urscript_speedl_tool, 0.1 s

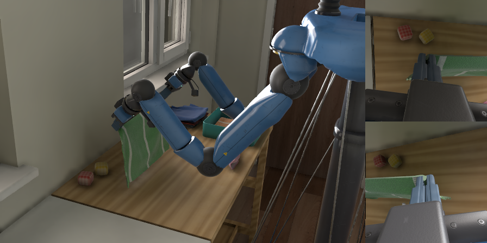R -68 605 1674, -65 76 3, 27 19 94, 4. L -202 605 1386, -44 75 49, 56 -20 81, 4. Base. Camera 875, 2 39 92, 100 -4 0

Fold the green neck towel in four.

speedl(in_tool([0.002, 0.005, 0.043, -0.01, -0.09, 0.04]), a=5) # right
rq_move(248) # right
speedl(in_tool([0.001, -0.008, 0.042, 0.01, -0.05, -0.02]), a=5) # left
rq_move(249) # left
set_base([0.000, 0.000, 0.00])
